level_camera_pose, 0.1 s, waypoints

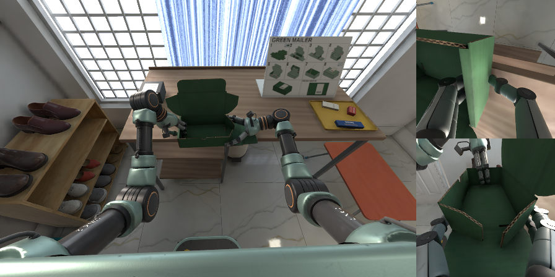R 82 534 456, -95 31 -2, -3 -3 100, 126, tips 0 -70 145, 12 79 143, -12 77 144. L -126 540 450, 35 92 18, -93 36 -4, 5, tips 0 12 143, 12 -9 144, -12 -11 144. Base. Head -2 52. Camera 1341, 0 79 61, 100 0 0
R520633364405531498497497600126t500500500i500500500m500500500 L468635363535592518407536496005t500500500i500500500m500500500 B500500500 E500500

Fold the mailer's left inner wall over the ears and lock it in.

R520634364405531497496497600118t500503501i500499501m500496502 L469637362535592517407536496000t500486494i500510496m500513495 E498504
